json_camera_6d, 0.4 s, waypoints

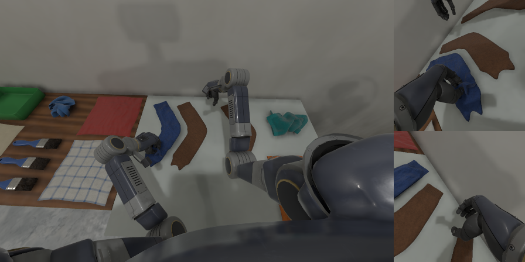R 74 -155 732, -1 53 85, -42 -77 48, 36, tips 15 21 124, 21 72 125, 4 72 125, -13 73 122, -27 75 109. L -189 88 662, 1 53 85, -49 74 -46, 0, tips 17 -45 121, 20 -61 126, 4 -58 125, -13 -53 122, -28 -56 109. Base. Head -17 57. Camera 1432, 0 -54 -84
{"right": {"position": [0.074, -0.155, 0.732], "rotation": [-0.908, 0.350, -0.228, -0.418, -0.773, 0.478], "gripper": 0.036, "thumb": [0.015, 0.021, 0.124], "index": [0.021, 0.072, 0.125], "middle": [0.004, 0.072, 0.125], "ring": [-0.013, 0.073, 0.122], "little": [-0.027, 0.075, 0.109]}, "left": {"position": [-0.189, 0.088, 0.662], "rotation": [0.873, 0.411, -0.264, -0.488, 0.742, -0.460], "gripper": 0.000, "thumb": [0.017, -0.045, 0.121], "index": [0.020, -0.061, 0.126], "middle": [0.004, -0.058, 0.125], "ring": [-0.013, -0.053, 0.122], "little": [-0.028, -0.056, 0.109]}, "base": [0.000, 0.000, 0.000], "head": [-0.298, 0.994]}

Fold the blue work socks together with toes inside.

{"right": {"position": [0.074, -0.155, 0.733], "rotation": [-0.908, 0.348, -0.231, -0.418, -0.769, 0.484], "gripper": 0.036, "thumb": [0.015, 0.021, 0.124], "index": [0.021, 0.072, 0.125], "middle": [0.004, 0.073, 0.124], "ring": [-0.013, 0.074, 0.122], "little": [-0.027, 0.074, 0.109]}, "left": {"position": [-0.198, 0.104, 0.651], "rotation": [0.873, 0.411, -0.264, -0.488, 0.741, -0.461], "gripper": 0.000, "thumb": [0.019, -0.068, 0.109], "index": [0.020, -0.041, 0.118], "middle": [0.004, -0.051, 0.122], "ring": [-0.013, -0.054, 0.122], "little": [-0.028, -0.056, 0.109]}, "base": [0.001, 0.000, 0.000], "head": [-0.288, 0.995]}
